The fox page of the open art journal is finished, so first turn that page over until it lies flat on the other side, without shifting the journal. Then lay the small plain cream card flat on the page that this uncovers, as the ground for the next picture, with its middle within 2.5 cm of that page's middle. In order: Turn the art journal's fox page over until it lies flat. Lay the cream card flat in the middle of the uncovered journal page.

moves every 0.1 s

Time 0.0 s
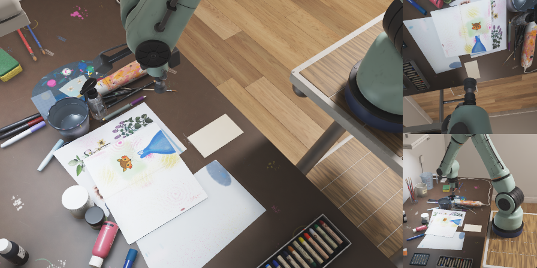C557 R479644368500600500440500580040e538522360

R501499500
hold
R502502502501500499500
R503506505503501498500e494503501
R504510508505501497500e491505503
R504515510506501496500e487508504
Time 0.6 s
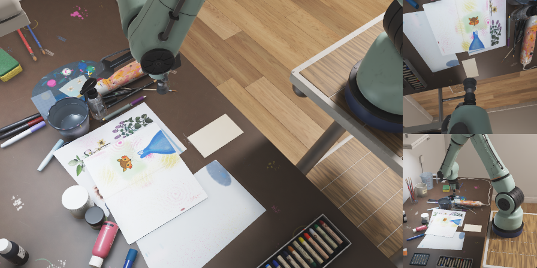C557 R480648370504600505441498581040e536523360

R504519512507501496500e484511505
R505522513508501495500e481513506
R505525513509501495500e479516508
R505529511510501496500e477518510
R505532508509500497500e476520512
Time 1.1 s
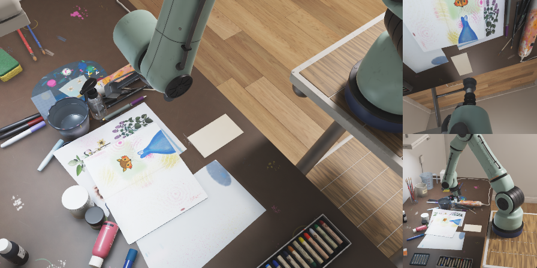C557 R482663377513597522442490581040e525531364

R506534504507500498500e476522514
R506535499506499500500e476524517
R506536494504499501500e477525519
R508536488501499502500e478527520
R509534483499499504500e480527522
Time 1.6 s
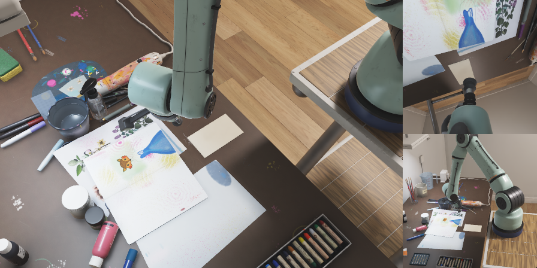C557 R485683373513595529441484579040e511545374

R511532478496499505500e482527523
R512529474494500505500e484527523
R513525470492501504500e486526523
R512520469491501504500e489525523
R513515469490501505500e491523522
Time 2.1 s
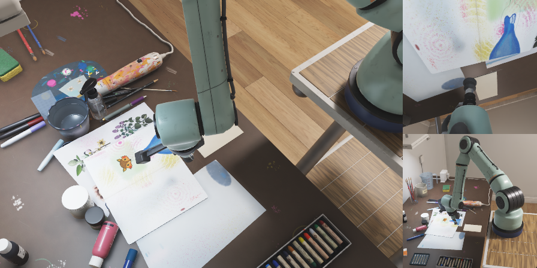C557 R491697358505598517442489581040e503560386

R513510471490502504500e494520520
R511507474490503503500e495517517
R509504478491502503500
R508502483493501502500
R506500489495501501500
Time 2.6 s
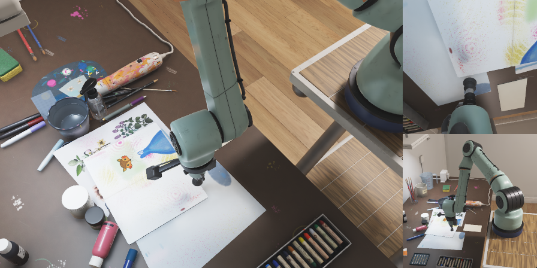C557 R496701346500600501446499584040e500569394

R503499494
hold
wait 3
R502499500
R502498500
R502498500
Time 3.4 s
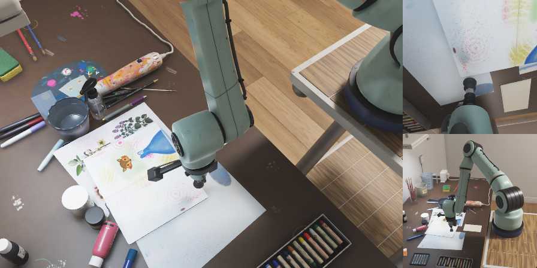C557 R496701345500600500446500584040e500570395

hold
hold
R499510496500501500460
R497520493
R497520494
R499515497
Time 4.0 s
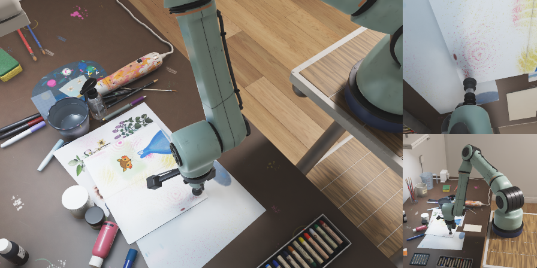C557 R496706343501600500447500585000e497578395

R501509499
R501504499
R501502500
hold
hold
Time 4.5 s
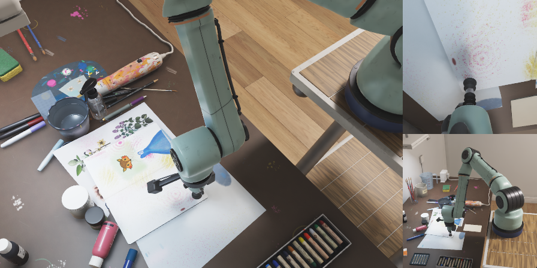C557 R495711342500600500447500585000e496581395

hold
R501496500498500499500
R501493500495500497500
R500490501492500495500
R500487501489500493500
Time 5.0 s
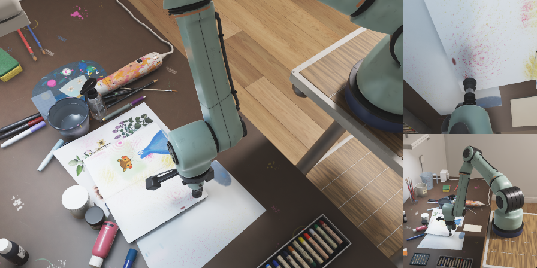C557 R495709342504600495447506584000e498579397

R500485502488500492500
R500484503487500491500e507472486
R497485503488500493500e507483499
R497487503489501494500e508505531
R499488504488500492500e512524559
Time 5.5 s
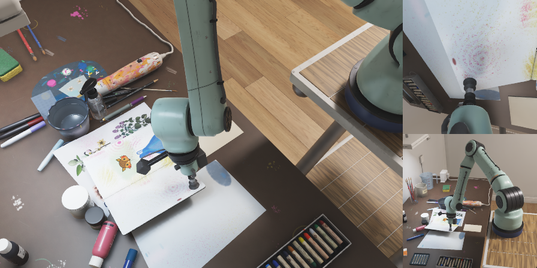C557 R494701344517594472449533580000e502571402

R499486505487500491500e518539573
R498484505485500490500
R497484507484500490500
R496485508485500491500
R495486509485500491500
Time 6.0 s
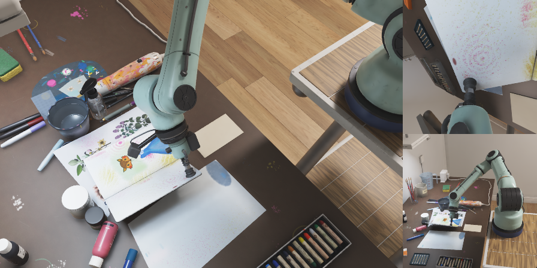C557 R492693347534577446459564565000e514594436

R494487509485500490500
R494488510485500490500
R494489511485500491500e518542518
R494490511485500491500
R493491511485500490500
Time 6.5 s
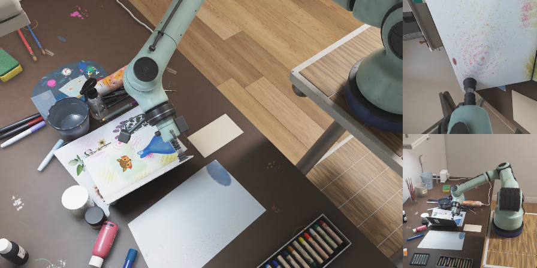C557 R488687354546551427473586543000e525616448

R493491512484500490500
R493492513484500491500
R492494513485500491500
R492495513485500491500
R493497514485500490500
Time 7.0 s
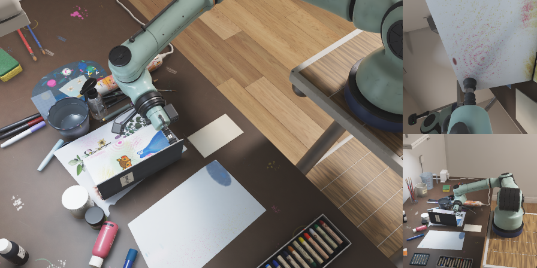C557 R483684361552519417490598515000e529633448

R493498514485500490500e497518491
R493498512487500492500e492509490
R494498509489500494500e491505490
R497499506492500495500e492503492
R498499504495500497500e494501494
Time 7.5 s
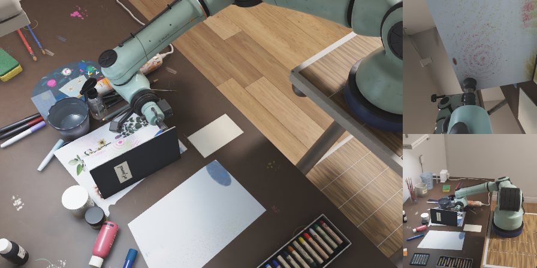C557 R480684367553491416505600493000e526638444

R500499502
hold
hold
hold
R501499500500500500530
hold
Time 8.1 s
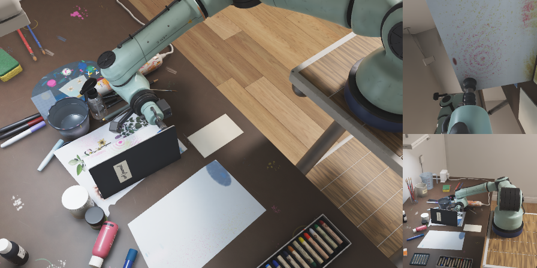C557 R479684368553489416506599491000e525638443

hold
hold
R501499500
hold
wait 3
R502498499501500501500
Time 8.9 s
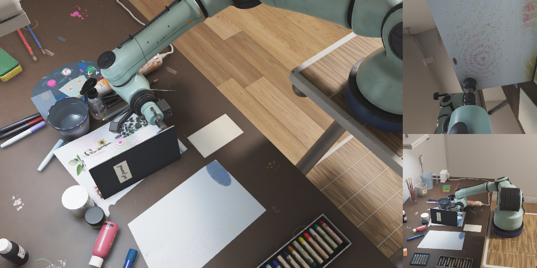C557 R479684367553489416506599491040e525638443

R502498498
R502499498501500501500
R502499499501500501500
hold
hold
hold
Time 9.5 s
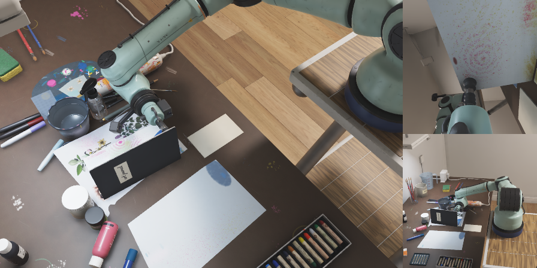C557 R480684367553492416504600493040e525637443

R502499498502500501500
R502499497503500502500
R502498498
R502498498502500501500
hold
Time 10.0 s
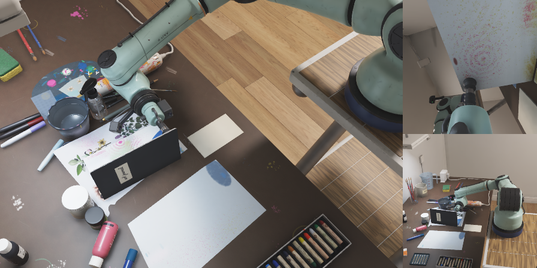C557 R480683366553496415502600497040e525635444

R502499499501500501500
R502499499
hold
hold
hold
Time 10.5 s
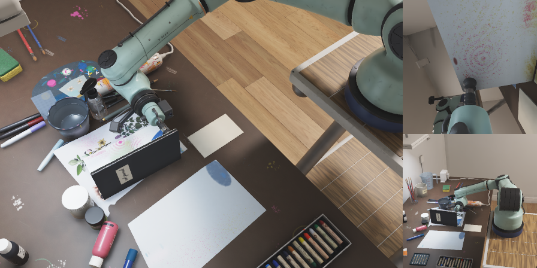C557 R480683366553497415502600497040e525635444

hold
hold
hold
hold
R501499500501500500460
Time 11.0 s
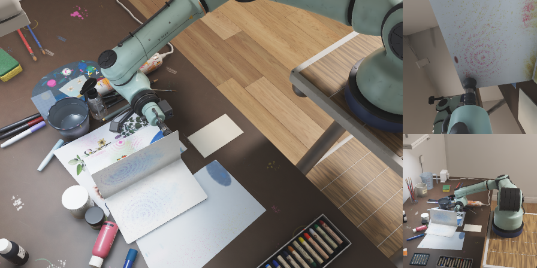C557 R480683366553497415502600497040e525635444

hold
hold
hold
hold
hold
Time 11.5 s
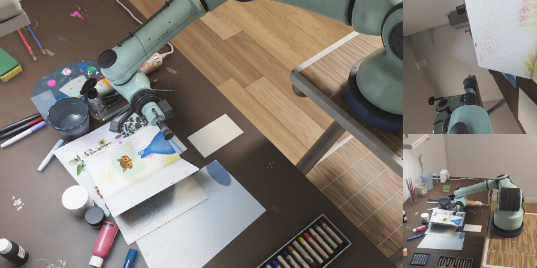C557 R480683366553497415502600498000e525634444

R501499500499500500500
R500499502497500499500
R499499504495500498500
R498499505495500497500
R499499504496500497500
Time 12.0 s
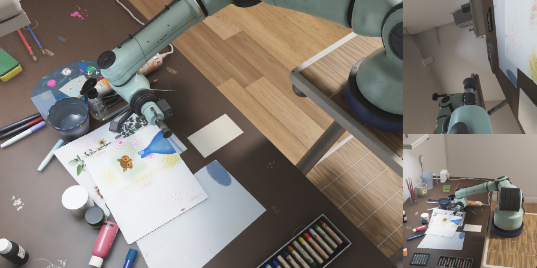C557 R479684368553490416505599491000e525638443

R500499502
R501499500499500500500
hold
hold
R505503493511500507540
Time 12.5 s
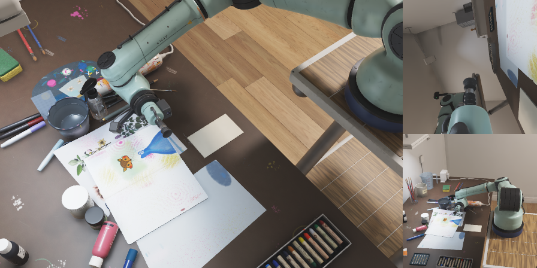C557 R479684367553491416505600492000e525639443

R510508487523500514500
R512509485527500517500e495452508
R511510485527500518500e493450504
R511510485527500518500e489444496
R512509485527500517500e485439487
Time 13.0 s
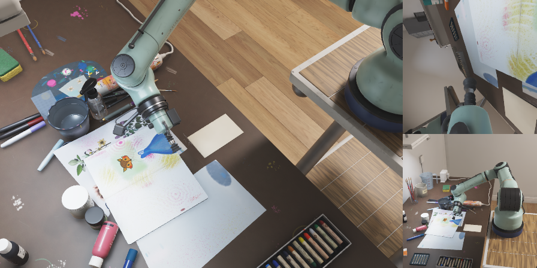C557 R485690359547548426474588541040e521613445

R512509485527500517500
R511510485527500517500
R511510485527500517500
R511510486526500517500
R509507488521500515500e478441415
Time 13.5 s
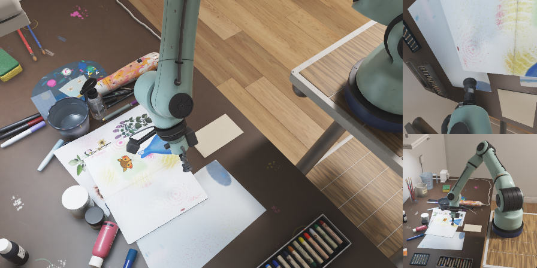C557 R491696351526589461452547575040e507575417

R507504491516500511500
R506504492514500509500
R506504492514500509500
R506504492513500509500
R506504492513500508500
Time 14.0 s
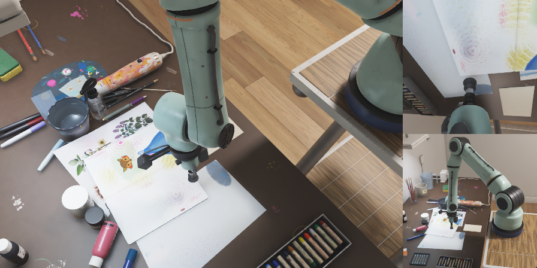C557 R494699347510598485447518583040e503557366

R505504493513500508500
R505503494513500509500
R503501495509500506500e519508441
R502500498e507504481
Re500502497
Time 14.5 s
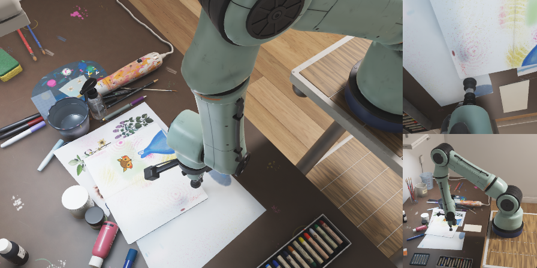C557 R495700344500600500447500585040e512558330

R501500500
hold
R501499501
hold
hold
R501499501
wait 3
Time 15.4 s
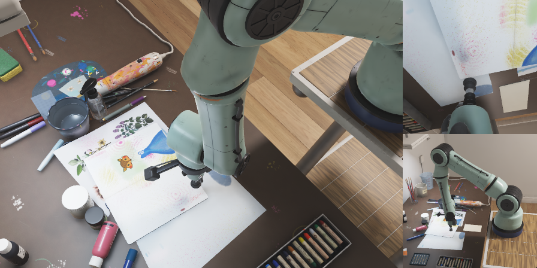C557 R495700345500600500447500585040e512559330

R502510496500500500460
R503520492
R502520494
R501515497500501501500
R501509499
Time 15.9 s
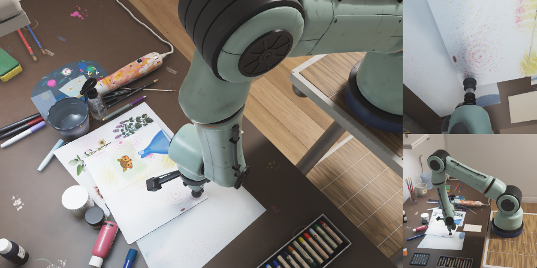C557 R495708342500600500447500585000e510567325

R502505500
hold
hold
R500499500
hold
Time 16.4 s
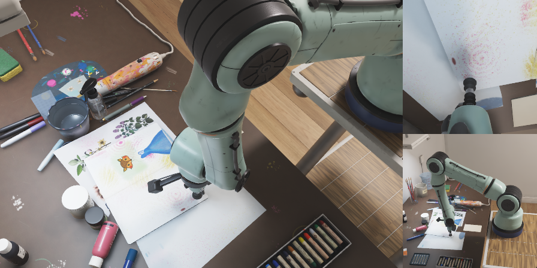C557 R496710342500600500447500585000e509569324

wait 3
R500499500
hold
hold
R501499500
hold
R501498500499500499500
R501495500497500498500
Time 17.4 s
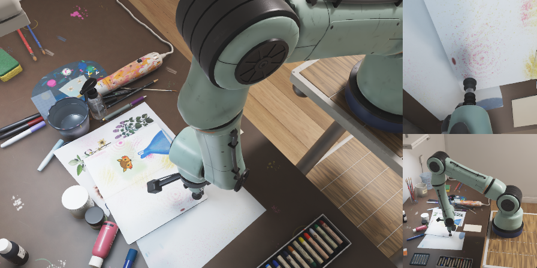C557 R495710342501600499447502585000e509569325

R501492500493500496500
R500488501490500494500
R500486502488500492500
R500484503486500491500
R499483504485500490500
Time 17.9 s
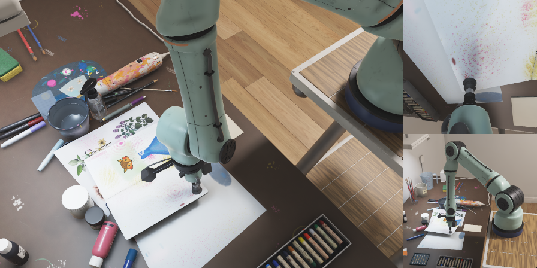C557 R495705342512597481448523583000e501562361

R497482505484500490500e499516620
R496482506484500490500e508528612
R496483506484501490500e515537601
R496484507484501491500
R496484508484501491500
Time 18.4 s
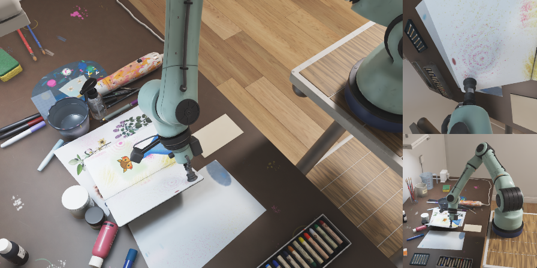C557 R493695346530582452456557570000e506577417

R495485508484500490500
R494486509484500490500
R495487510484500490500
R494488510484500490500
R494489511485500491500
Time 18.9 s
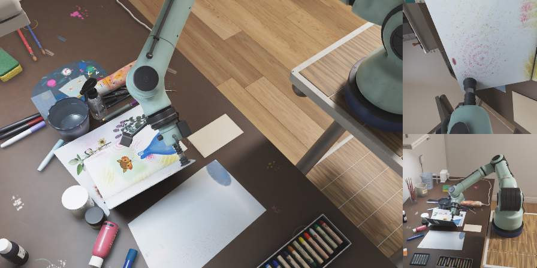C557 R489689351543560432468580551000e517600440

R494490512485500491500e516539518
R493491512485501490500e514540514
R492492512485501490500
R493493513484500491500
R493494513484500491500
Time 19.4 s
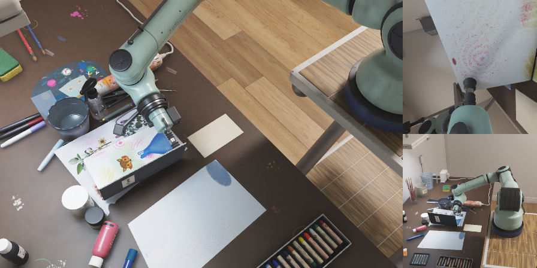C557 R485684359551526418486597522000e524620447

R492496513485500491500
R492497513485500491500
R493498513486500491500
R494498511487500492500e503528494
R496499508490500494500
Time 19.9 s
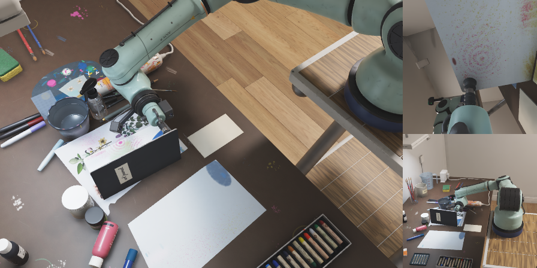C557 R480683366553495415503600496000e526636445

R498500506493500496500e498511495
R499499503496500498500e496502496
hold
hold
hold
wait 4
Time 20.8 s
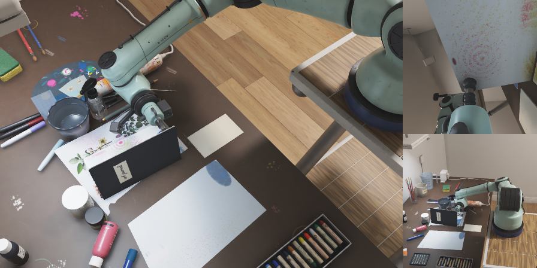C557 R480684367552489415506599491000e526639443

R502498499500500500530
hold
hold
hold
hold
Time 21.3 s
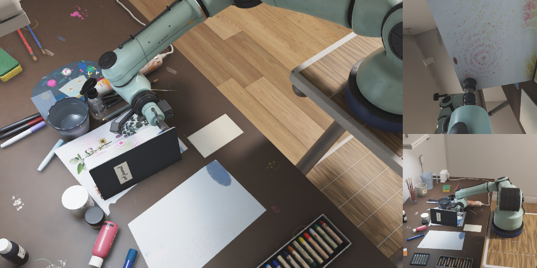C557 R480683367552489415506599491040e526638443

hold
R501499500
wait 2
R501499499501500501500
R502499498
R502498498501500501500
R502498499501500501500
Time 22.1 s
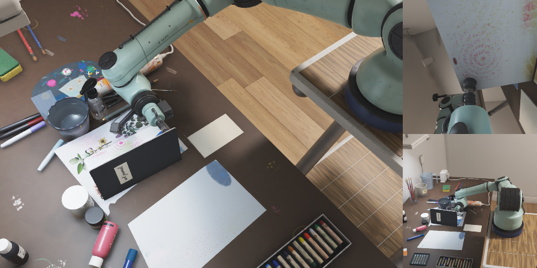C557 R480684366552491415505600492040e525638444

hold
hold
R502499499502500501500
R503499497503500502500
R503498497503500502500
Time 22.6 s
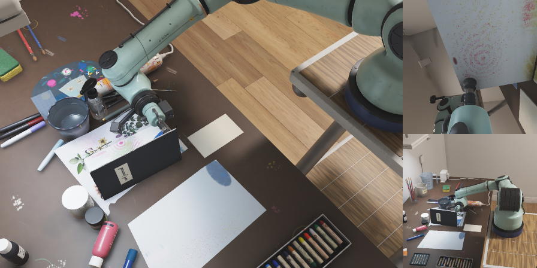C557 R481683366553495415503600495040e525636444

R502498498502500502500
R502499499502500501500
R502499499
hold
R501499499500500501500
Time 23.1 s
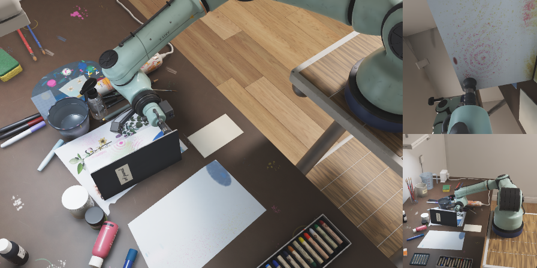C557 R481683365553497415502600498040e525634445

R501499499501500501500
hold
hold
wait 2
R502499499
hold
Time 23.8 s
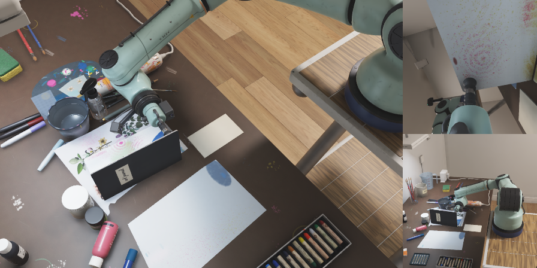C557 R481683365553498415501600499040e525634445

R502499499501500501500
hold
hold
hold
R501498500
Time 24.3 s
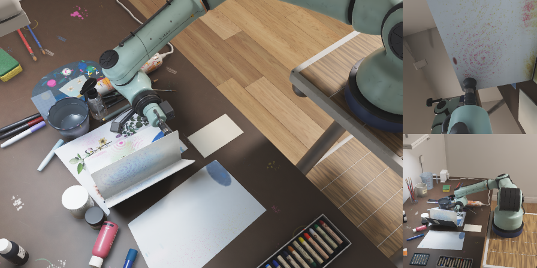C557 R481683365553499415500600499040e525633445

hold
hold
hold
hold
R501499500500500500460
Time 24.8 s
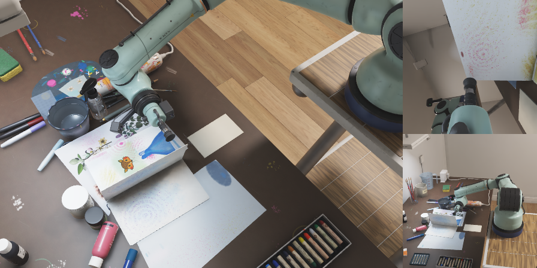C557 R481683365553499415500600499040e525633445

hold
hold
hold
hold
hold
